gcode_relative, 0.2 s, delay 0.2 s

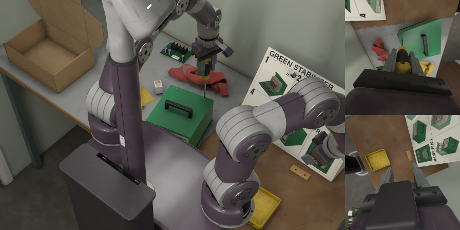R 428 -251 1099, 27 42 -87, 96 -19 21, 54. L 514 207 1097, 1 -1 -100, -96 29 -2, 33. Base. Camera -528 -502 2313, 50 41 -76, 63 -77 0

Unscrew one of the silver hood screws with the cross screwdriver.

T2 G91 G1 X-0.4 Y1.6 Z-0.1 A0.2 B0.4 C-25.6 S0.0
